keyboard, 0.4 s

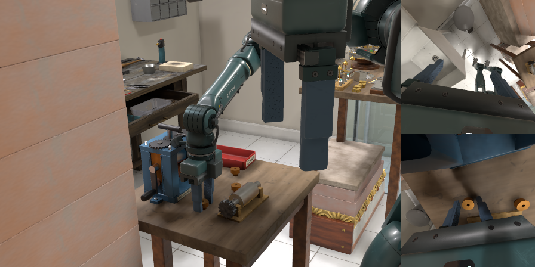R -18 543 997, 0 100 0, 54 0 84, 38. L 74 147 399, 0 100 0, -12 0 99, 110. Base. Camera 561, -2 35 94, 100 4 0

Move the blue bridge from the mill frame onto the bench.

R> d1 r11 w1
